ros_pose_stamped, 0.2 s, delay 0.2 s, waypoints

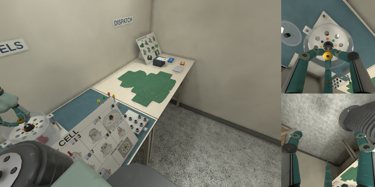R 309 -460 1300, 0 0 -100, 0 100 0, 142, tips 0 -82 147, 71 41 147, -71 41 147. L 72 678 1067, 0 -1 -100, 37 93 -1, 21, tips 0 18 146, 17 -10 146, -16 -9 146. Base. Head 33 40. Camera 93 47 1498, 64 41 -65, 54 -84 0
right_pose: {position: {x: 0.3086, y: -0.4598, z: 1.2996}, orientation: {x: 0.000, y: -1.000, z: -0.001, w: 0.001}}
right_gripper: {position: 0.1421}
right_thumb: {thumb_x: 0.0000, thumb_y: -0.0818, thumb_z: 0.1467}
right_index: {index_x: 0.0707, index_y: 0.0408, index_z: 0.1467}
right_middle: {middle_x: -0.0707, middle_y: 0.0408, middle_z: 0.1467}
left_pose: {position: {x: 0.0722, y: 0.6784, z: 1.0667}, orientation: {x: -0.190, y: -0.982, z: 0.003, w: 0.002}}
left_gripper: {position: 0.0215}
left_thumb: {thumb_x: 0.0000, thumb_y: 0.0182, thumb_z: 0.1462}
left_index: {index_x: 0.0165, index_y: -0.0098, index_z: 0.1465}
left_middle: {middle_x: -0.0162, middle_y: -0.0094, middle_z: 0.1463}
base: {forward: 0.0000, left: 0.0000, turn_left: 0.000}
head: {pan: 0.572, tilt: 0.701}

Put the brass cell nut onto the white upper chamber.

right_pose: {position: {x: 0.3085, y: -0.4595, z: 1.3002}, orientation: {x: -0.001, y: -1.000, z: 0.000, w: 0.000}}
left_pose: {position: {x: 0.0722, y: 0.6783, z: 1.0667}, orientation: {x: 0.273, y: -0.962, z: 0.003, w: 0.002}}
left_gripper: {position: 0.0073}
left_thumb: {thumb_x: 0.0000, thumb_y: 0.0058, thumb_z: 0.1401}
left_index: {index_x: -0.0004, index_y: -0.0001, index_z: 0.1370}
left_middle: {middle_x: 0.0000, middle_y: -0.0007, middle_z: 0.1373}
base: {forward: 0.0000, left: 0.0001, turn_left: -0.001}
